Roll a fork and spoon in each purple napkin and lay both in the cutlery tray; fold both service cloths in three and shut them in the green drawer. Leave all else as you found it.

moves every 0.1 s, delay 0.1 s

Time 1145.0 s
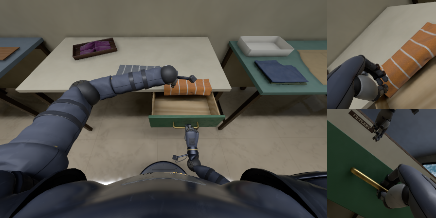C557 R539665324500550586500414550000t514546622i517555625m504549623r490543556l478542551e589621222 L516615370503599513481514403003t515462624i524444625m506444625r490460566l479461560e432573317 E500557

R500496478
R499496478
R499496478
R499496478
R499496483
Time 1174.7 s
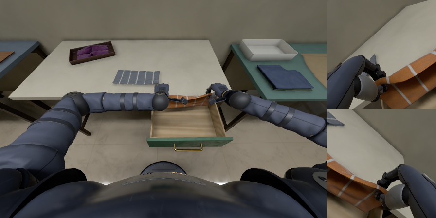C557 R571626358497595531489469594000t517540623i525555625m509554625r490543556l478542551e633569265 L504625357502595531494531405000t515460623i524446625m505446624r490457556l478458551e421581312 E500557

R500524500503500501500 L499524501503500500500
R500524500503500500500e496511500 L500523500503500500500
R500523500503500500500e495511501 L500523500503500500500
R500521500503500500500 L500522500503500500500
R500513500 L500513500
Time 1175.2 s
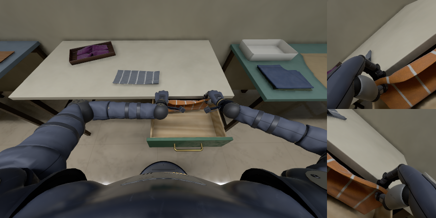C557 R571639358496593536490464593000t517540623i525555625m509554625r490543556l478542551e630576265 L504638358502593537494537407000t515460623i524446625m505446624r490457556l478458551e422588309 E500557

L500504499
R500500500
hold
hold
hold
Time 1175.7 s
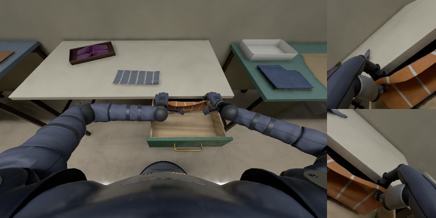C557 R571641358496593537490463592000t517540623i525555625m509554625r490543556l478542551e630578265 L504641358502593538494538408000t515460623i524446625m505446624r490457556l478458551e422590308 E500557

L499500501
R501499501
hold
hold
R500500500
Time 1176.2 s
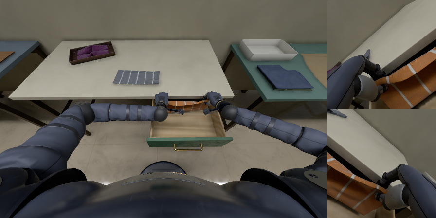C557 R571641359496593537490463592000t517540623i525555625m509554625r490543556l478542551e630578265 L504641358502593538494538408000t515460623i524446625m505446624r490457556l478458551e422590308 E500557

hold
hold
hold
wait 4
R500504497 L500504497
R500508493499500500500 L500508494499500500500
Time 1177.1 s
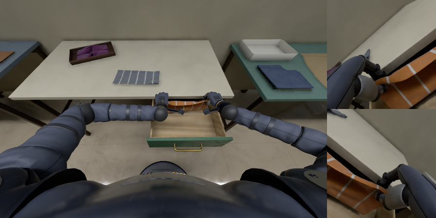C557 R571641358496593537490463592000t517540623i525555625m509554625r490543556l478542551e630578265 L504641358502593538494538408000t515460623i524446625m505446624r490457556l478458551e422590308 E500557

R500510491 L500509491
R501510490499500500500 L500510490499500500500e501503498
R500511488498500500500 L500512488498500500500
R500512487497500500500 L501513487497500500500
R501514485497500500500 L501514485497500500500
